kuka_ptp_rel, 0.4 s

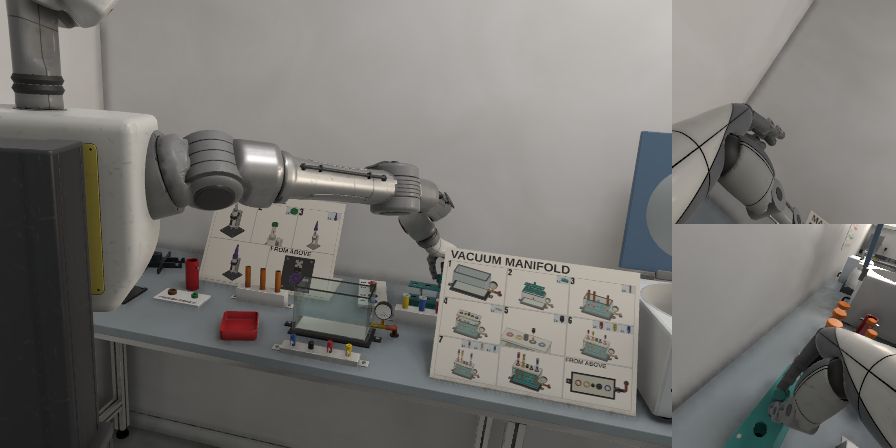R joints 44 76 -62 41 -117 47 -84, 601 -833 902, 35 -5 -94, -13 -99 0, 5, tips 16 34 134, 17 63 135, 7 47 77, -11 44 69. L joints 24 37 -31 135 -12 -49 117, 599 99 1222, 54 -83 -16, -81 -45 -38, 104, tips 9 10 133, 25 -112 135, 7 -113 135, -11 -113 131. Torso joints 774. Base. Camera -732 -347 1416, 96 -12 -27, -10 -99 7

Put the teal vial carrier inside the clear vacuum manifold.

R: PTP_REL {A1 0.42, A2 0.81, A3 0.07, A4 0.82, A5 0.17, A6 0.73, A7 -0.18}
R: GRIP(0.0)
R: SET_middle({middle_x 0.1, middle_y 0.3, middle_z -4.1})
R: SET_ring({ring_x 0.0, ring_y 0.4, ring_z -4.5})
